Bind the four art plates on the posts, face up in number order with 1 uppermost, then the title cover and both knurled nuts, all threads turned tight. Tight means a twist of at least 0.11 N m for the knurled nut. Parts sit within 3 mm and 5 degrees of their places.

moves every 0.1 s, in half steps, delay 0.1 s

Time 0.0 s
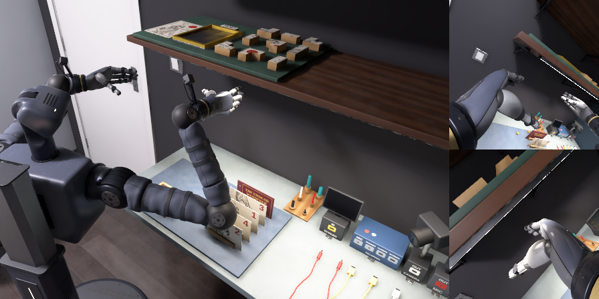C535 R501626521501516599600492500096t515488623i521606624m504606625r487607622l472604602e503688440 L417629539594521474470524408096t515512623i521394624m504394625r487393622l472396602e315672572

hold
B499500502
B498500506
B496500513
B494500520
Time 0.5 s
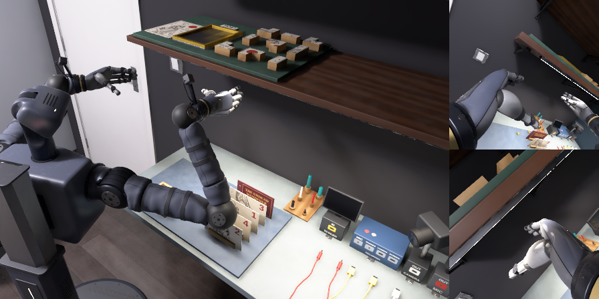C535 R501626522500516599600492501096t515488623i521606624m504606625r487607622l472604602e503688440 L416629539595521475470524408096t515512623i521394624m504394625r487393622l472396602e314672571

B492500526
R497498500 L497500500 B490500532
B487500538
B485499543
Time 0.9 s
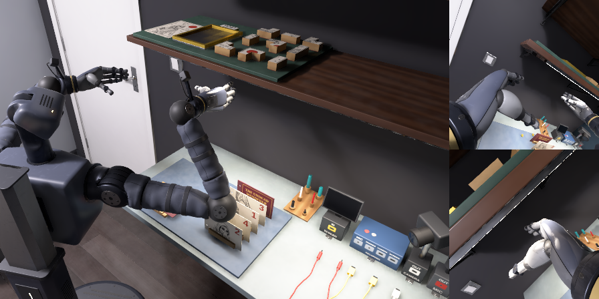C535 R494626529492516598599492510096t515488623i521606624m504606625r487607622l472604602e503688448 L408629539596521483478524405096t515512623i521394624m504394625r487393622l472396602e305672564

R499500499 B484499548
R497500500 B483499553
B481499558
B480499563
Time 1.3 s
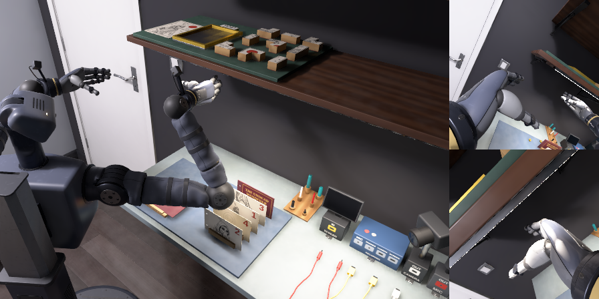C535 R480626541477516596597492524096t515488623i521606624m504606625r487607622l472604602e502688461 L393629538598521498493524403096t515512623i521394624m504394625r487393622l472396602e289672547

L497498497 B478499567
B477498571
B476498574
B475498576
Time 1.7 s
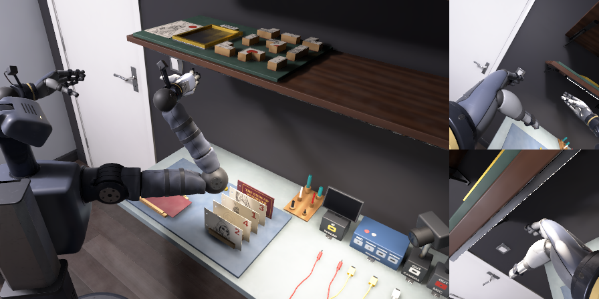C535 R458626554457516589589492544096t515488623i521606624m504606625r487607622l472604602e497688479 L374628532596521519513524404096t515512623i521394624m504394625r487393622l472396602e271672521

R500500500 B474498578
B473498581
B472498582
B472498583
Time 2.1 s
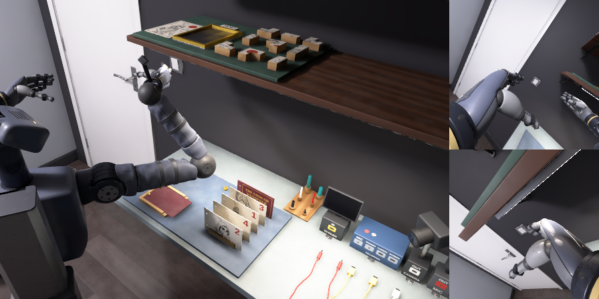C535 R430626562437516576576492564096t515488623i521606624m504606625r487607622l472604602e486688499 L354628521589521541536524410096t515512623i521394624m504394625r487393622l472396602e257672486

B473498585
R500500500 B473497585
R499500501 B472497584
B472498582
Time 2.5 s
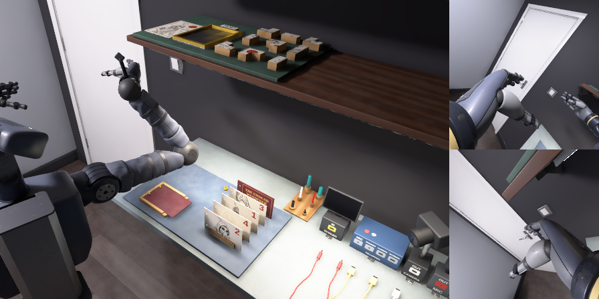C535 R399626564420516557557492582096t515488623i521606624m504606625r487607622l472604602e469688517 L336629505575521563558524422096t515512623i521394624m504394625r487393622l472396602e251672445

B473498580
B474498580
B474498579
B475498575
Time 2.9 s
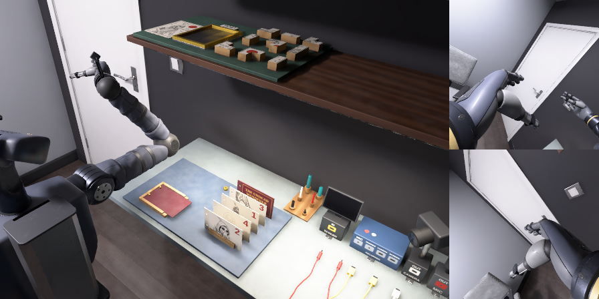C535 R371626557408516536535492593096t515488623i521606624m504606625r487607622l472604602e450688529 L324628485558521579575524439096t515512623i521394624m504394625r487393622l472396602e256672406

B476498572
B478498568
B479498565
R501500501 B480498560
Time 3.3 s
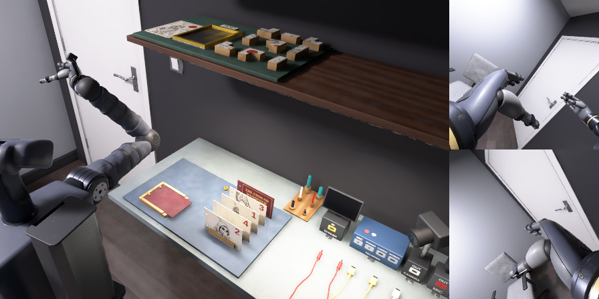C535 R347626546403516515514492599096t515488623i521606624m504606625r487607622l472604602e430688536 L318628465539521590587524457096t515512623i521394624m504394625r487393622l472396602e269672373

B482498555
L501500501 B484498550
B485498545
B486499540
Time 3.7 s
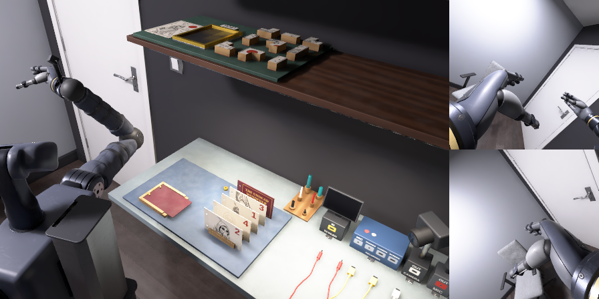C535 R331626534401516499498492600096t515488623i521606624m504606625r487607622l472604602e414688538 L316628449524521595593524472096t515512623i521394624m504394625r487393622l472396602e283672349

R501500501 B489499534
B491499529
B493499524
B495499517
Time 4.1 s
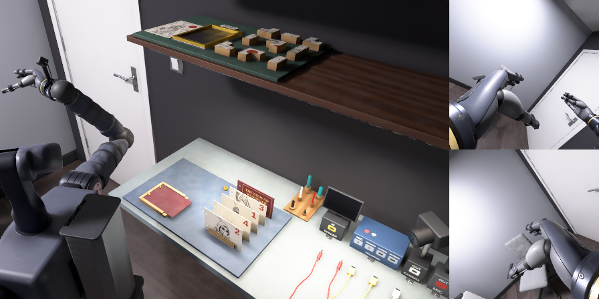C535 R323626526402516489488492599096t515488623i521606624m504606625r487607622l472604602e404688538 L316628440514521597595524481096t515512623i521394624m504394625r487393622l472396602e294672337

R501500501 L501500501 B497499511
hold
B500499500
B500499494
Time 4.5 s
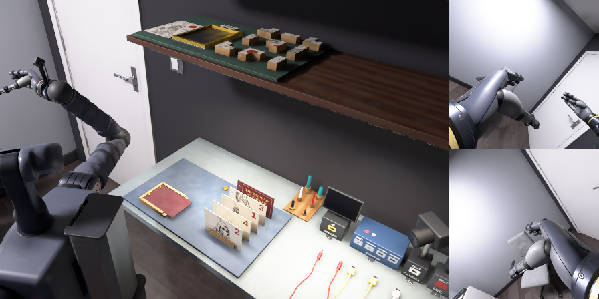C535 R321626524402516487485492599096t515488623i521606624m504606625r487607622l472604602e401688538 L316628438512521597596524483096t515512623i521394624m504394625r487393622l472396602e298672333

B500499488
B500499482
B500499477
R501500501 B500499473
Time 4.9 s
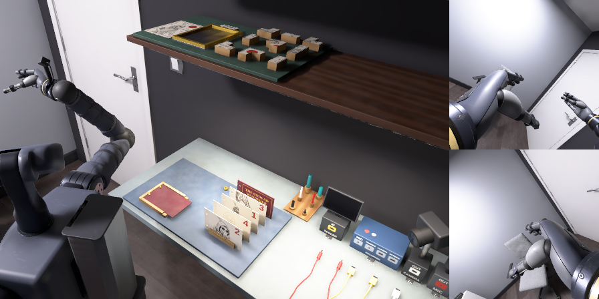C535 R327626528402516491490492599096t515488623i521606624m504606625r487607622l472604602e406688538 L318629442516521597595524479096t515512623i521394624m504394625r487393622l472396602e296672336

B500499468
L500500500 B500499463
R503500500 L501500501 B500499458
B500499454
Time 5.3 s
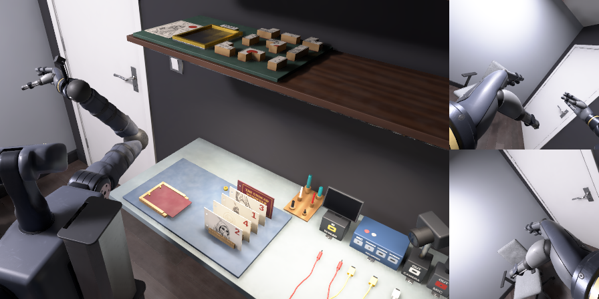C535 R340626535401516501500492600096t515488623i521606624m504606625r487607622l472604602e419688537 L322629450526521594592524470096t515512623i521394624m504394625r487393622l472396602e291672347

B499499450
B499499446
B500499441
B500499437
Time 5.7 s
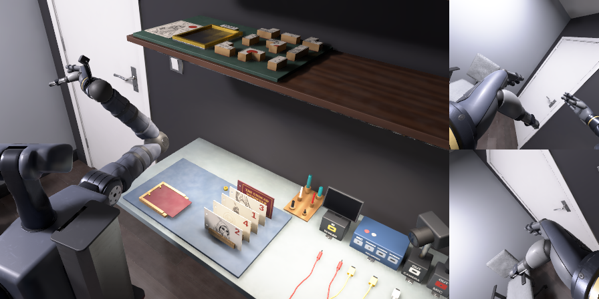C535 R363626543403516517515492598096t515488623i521606624m504606625r487607622l472604602e439689533 L332629463540521589586524456096t515512623i521394624m504394625r487393622l472396602e284672365

R501500501 B499499435
B499499432
B499499428
B499499425
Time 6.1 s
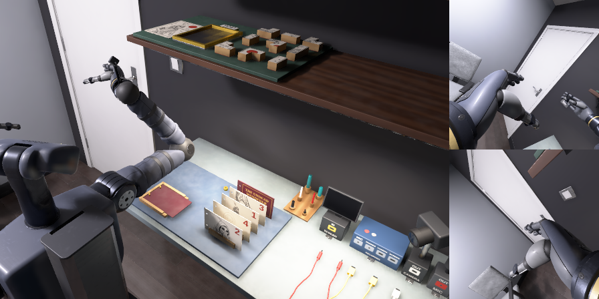C535 R393626549408516536535492593096t515488623i521606624m504606625r487607622l472604602e465689524 L346629476557521579576524439096t515512623i521394624m504394625r487393622l472396602e280672389

B499499423
L501500501 B499499421
B499498419
B499498417
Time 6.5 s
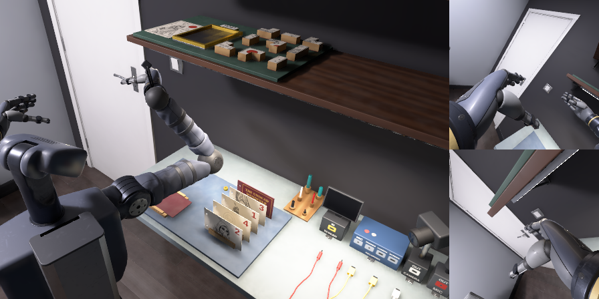C535 R428626547419516556556492583096t515488623i521606624m504606625r487607622l472604602e493689506 L366629488574521564559524423096t515512623i521394624m504394625r487393622l472396602e281672418

B499498416
B499498415
B499498414
B499498413
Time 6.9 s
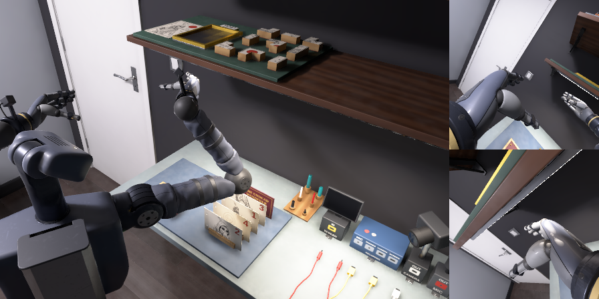C535 R465626536436516575575492566096t515488623i521606624m504606625r487607622l472604602e517689480 L390629494588521543538524411096t515512623i521394624m504394625r487393622l472396602e290672448

B499498413
B499498413
B499498414
B499498415
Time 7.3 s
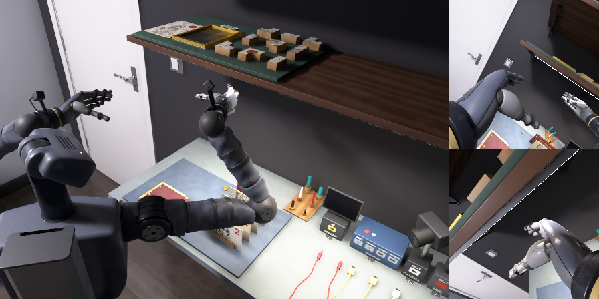C535 R499626515458516589589492544096t515488623i521606624m504606625r487607622l472604602e534689448 L416629494596521518513524404096t515512623i521394624m504394625r487393622l472396602e307672476

B499498416
B499498417
B499498419
B499498421
